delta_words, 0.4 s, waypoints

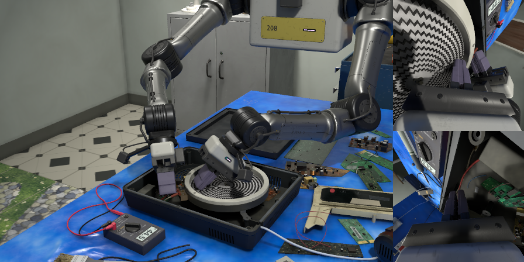R -82 504 882, 11 78 -61, -1 62 79, 4. L -5 494 898, -68 72 -14, -71 -69 -14, 0. Camera 566, -1 38 93, 100 3 0

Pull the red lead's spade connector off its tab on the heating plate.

R left 1 up 26 away 1 tipnear 1 tipright 1 close 4 L left 1 down 30 away 1 tipright 2 open 1
